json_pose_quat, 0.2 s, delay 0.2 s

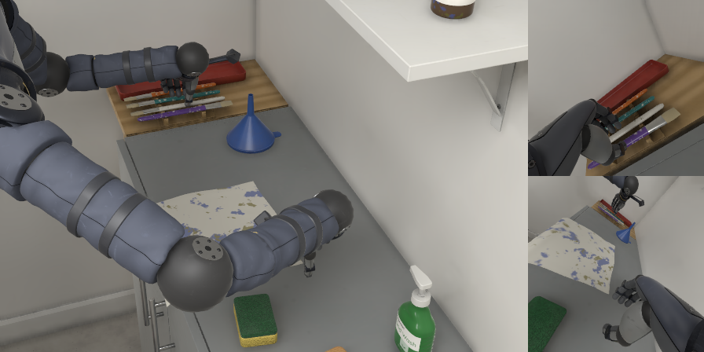R 541 -209 93, 1 2 -100, 26 96 2, 46, tips 15 17 124, 21 78 125, 4 77 125, -12 78 122, -28 80 109. L 500 446 65, 0 17 -99, 0 -99 -17, 23, tips 15 -28 124, 21 -66 126, 4 -66 126, -12 -66 122, -28 -69 110. Base. Camera 92 -1164 1067, 29 75 -60, 94 -35 1
{"right": {"position": [0.541, -0.209, 0.093], "rotation": [0.003, 0.132, 0.991, 0.009], "gripper": 0.046, "thumb": [0.015, 0.017, 0.124], "index": [0.021, 0.078, 0.125], "middle": [0.004, 0.077, 0.125], "ring": [-0.012, 0.078, 0.122], "little": [-0.028, 0.080, 0.109]}, "left": {"position": [0.500, 0.446, 0.065], "rotation": [0.086, -0.996, -0.002, 0.001], "gripper": 0.023, "thumb": [0.015, -0.028, 0.124], "index": [0.021, -0.066, 0.126], "middle": [0.004, -0.066, 0.126], "ring": [-0.012, -0.066, 0.122], "little": [-0.028, -0.069, 0.110]}, "base": [0.000, 0.000, 0.000]}

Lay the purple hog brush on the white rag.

{"right": {"position": [0.540, -0.209, 0.093], "rotation": [0.003, 0.132, 0.991, 0.008], "thumb": [0.015, 0.016, 0.124], "index": [0.021, 0.077, 0.126]}, "left": {"position": [0.499, 0.446, 0.053], "rotation": [0.086, -0.996, -0.001, 0.001], "thumb": [0.015, -0.028, 0.125], "middle": [0.004, -0.065, 0.126]}}
